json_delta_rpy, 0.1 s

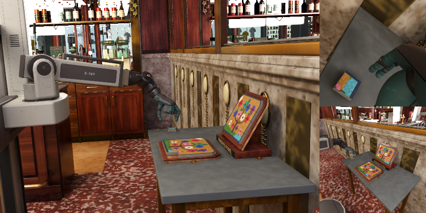R 616 163 72, 0 0 -100, 96 -28 0, 65, tips 15 7 122, 23 87 123, 6 87 123, -8 31 78, -18 32 70. Base. Camera 307 -1483 410, 16 97 -16, 99 -17 -4

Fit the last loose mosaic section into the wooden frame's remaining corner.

{"arm": {"position": {"x": 1.8, "y": 0.0, "z": -1.4}}}
